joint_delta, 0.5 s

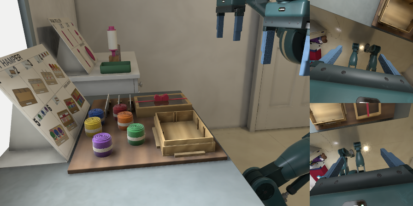R joints 148 48 -116 109 -50 98 -125, 356 -215 285, 0 0 -100, 0 -100 0, 110. L joints 124 35 -95 101 121 -98 68, 398 121 254, 0 0 -100, 0 -100 0, 110. Torso joints 245. Base. Camera 760 562 357, -18 -92 -34, -98 20 -3

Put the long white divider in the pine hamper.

B630542473
